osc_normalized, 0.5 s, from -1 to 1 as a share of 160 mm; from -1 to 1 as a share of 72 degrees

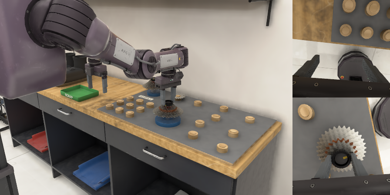R 644 -115 895, 0 0 -100, -95 32 0, 44. L 533 230 920, 0 0 -100, -4 -100 0, 99. Base. Camera -320 -759 1355, 73 58 -36, 62 -79 -2

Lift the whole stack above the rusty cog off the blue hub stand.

[0.002, -0.002, 0.000, 0.001, 0.002, 0.772, 0.43, 0.220, -0.433, -0.004, -0.004, 0.000, -0.062, -0.80, 0.000, 0.000, 0.000]
